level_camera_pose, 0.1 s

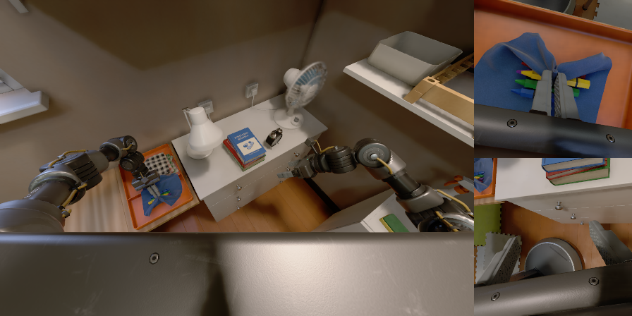R 209 596 314, -60 76 23, 66 30 69, 90. L -409 781 268, 26 86 -43, -86 0 -50, 6. Base. Head 0 58. Camera 845, 0 85 53, 100 0 0
R552649328440576523566530569090 L398695317526586457414500450006 B500500500 E500500

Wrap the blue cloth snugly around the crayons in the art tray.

L397697319527584453414500449006
